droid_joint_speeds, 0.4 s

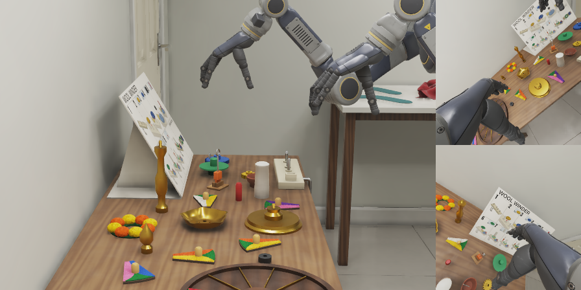R joints -35 67 6 68 -24 -101 19, 593 48 1060, 0 0 -100, 100 0 0, 96, tips 15 -12 123, 21 106 124, 4 106 125, -13 107 122, -28 104 102. L joints -79 -67 139 123 86 -106 9, 305 394 1072, 0 0 -100, -100 0 0, 96, tips 15 12 123, 21 -106 124, 4 -106 125, -13 -107 122, -28 -104 102. Torso joints 555. Base. Camera 360 1711 1330, 15 -96 -25, -99 -15 0

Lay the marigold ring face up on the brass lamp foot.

[-0.01, -0.01, 0.00, 0.03, 0.00, -0.01, 0.00, 0.00, 0.000, 0.000, 0.000, 0.000, 0.000, 0.000, 0.000, 0.000, 0.000, 0.000, 0.000, 0.000, 0.000, 0.000, 0.000, 0.01, 0.00, 0.01, 0.01, 0.01, -0.01, 0.00, 0.00, 0.000, 0.000, 0.000, 0.000, 0.000, 0.000, 0.000, 0.000, 0.000, 0.000, 0.000, 0.000, 0.000, 0.000, 0.000, 0.000, 0.118, 0.256, 0.389]
